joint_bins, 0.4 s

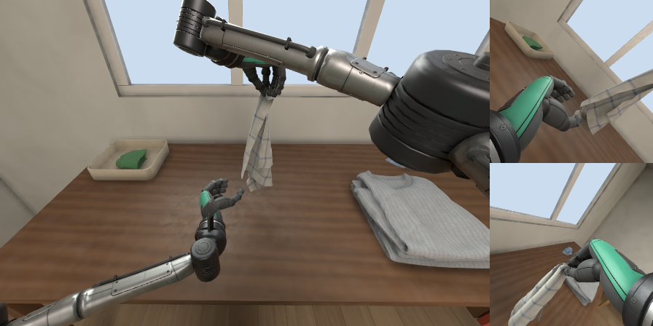R joints 108 1 -85 61 35 -116 99, 618 -51 1227, 34 -29 -90, 47 -77 43, 0, tips 16 40 126, 21 51 126, 3 46 125, -13 47 122, -28 49 109. L joints 38 36 -71 112 142 68 -9, 541 37 975, 78 -61 -17, -62 -79 -1, 43, tips 15 -18 124, 21 -76 126, 4 -76 125, -13 -77 121, -28 -79 109. Torso joints 297. Base. Head 0 32. Camera 122 0 1368, 81 0 -59, 0 -100 0

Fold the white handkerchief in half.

128 128 128 128 128 128 128 0 128 128 128 128 128 128 128 128 128 128 128 128 128 128 128 135 110 130 106 130 122 126 114 128 128 128 128 128 128 128 128 128 128 128 128 128 128 128 128 128 128 128 128 128
